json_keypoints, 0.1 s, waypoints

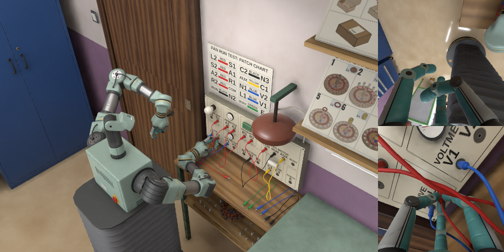R 662 55 90, 100 0 0, 0 0 -100, 5, tips 0 -10 146, 10 5 146, -9 6 146. L 368 202 229, -14 21 -97, 54 -80 -25, 29, tips 0 -28 102, 17 -10 146, -17 -9 147. Base. Camera -491 -1137 1551, 49 60 -63, 74 -67 -7
{"right": {"points": [542.0, 54.9, 90.0, 662.0, 54.6, 102.8, 662.0, 54.6, 77.3], "thumb": [0.0, -10.4, 145.5], "index": [9.7, 5.3, 145.7], "middle": [-9.0, 5.7, 146.1]}, "left": {"points": [384.5, 176.5, 345.1, 381.1, 182.4, 222.8, 354.7, 221.3, 235.1], "thumb": [0.0, -27.9, 102.3], "index": [17.1, -10.0, 146.4], "middle": [-16.8, -9.3, 146.5]}, "base": [0.0, 0.0, 0.000]}

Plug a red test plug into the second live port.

{"right": {"points": [540.5, 52.4, 89.9, 660.7, 53.1, 108.2, 660.4, 53.0, 70.0], "thumb": [0.0, 11.5, 132.7], "index": [-17.4, -10.4, 124.9], "middle": [18.7, -10.4, 124.3]}, "left": {"points": [386.2, 176.9, 344.5, 382.7, 182.8, 222.2, 356.3, 221.6, 234.5], "thumb": [0.0, -27.9, 101.7], "index": [16.8, -9.5, 146.3], "middle": [-16.9, -9.5, 146.0]}, "base": [-0.3, 0.0, 0.000]}
